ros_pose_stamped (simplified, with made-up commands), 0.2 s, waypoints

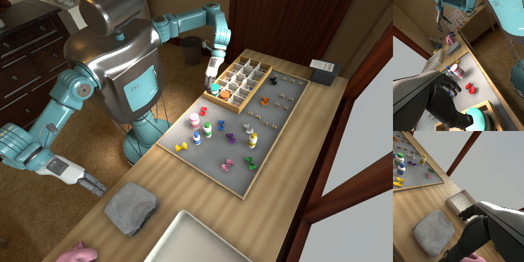R 417 -458 212, 0 0 -100, 99 17 0, 96, tips 15 -12 123, 21 106 124, 4 106 125. L 441 209 123, 0 0 -100, -26 97 0, 57, tips 15 -10 124, 21 -83 125, 4 -82 125. Base. Camera 850 -415 763, -39 45 -81, 81 58 -7
right_pose: {position: {x: 0.4173, y: -0.4580, z: 0.2119}, orientation: {x: 0.644, y: 0.765, z: 0.001, w: 0.002}}
right_gripper: {position: 0.0960}
right_thumb: {thumb_x: 0.0150, thumb_y: -0.0120, thumb_z: 0.1231}
right_index: {index_x: 0.0212, index_y: 0.1056, index_z: 0.1242}
right_middle: {middle_x: 0.0041, middle_y: 0.1063, middle_z: 0.1253}
left_pose: {position: {x: 0.4407, y: 0.2086, z: 0.1234}, orientation: {x: 0.130, y: -0.991, z: -0.002, w: 0.000}}
left_gripper: {position: 0.0574}
left_thumb: {thumb_x: 0.0147, thumb_y: -0.0103, thumb_z: 0.1244}
left_index: {index_x: 0.0210, index_y: -0.0829, index_z: 0.1254}
left_middle: {middle_x: 0.0040, middle_y: -0.0824, middle_z: 0.1250}
base: {forward: 0.0000, left: 0.0000, turn_left: 0.000}

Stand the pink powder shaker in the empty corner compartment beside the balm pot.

right_pose: {position: {x: 0.4173, y: -0.4581, z: 0.2118}, orientation: {x: 0.644, y: 0.765, z: 0.001, w: 0.002}}
left_pose: {position: {x: 0.4488, y: 0.1546, z: 0.1339}, orientation: {x: 0.130, y: -0.991, z: -0.002, w: 0.000}}
left_gripper: {position: 0.0579}
left_thumb: {thumb_x: 0.0147, thumb_y: -0.0098, thumb_z: 0.1244}
left_index: {index_x: 0.0209, index_y: -0.0826, index_z: 0.1253}
left_middle: {middle_x: 0.0045, middle_y: -0.0828, middle_z: 0.1250}
base: {forward: 0.0002, left: 0.0002, turn_left: 0.000}
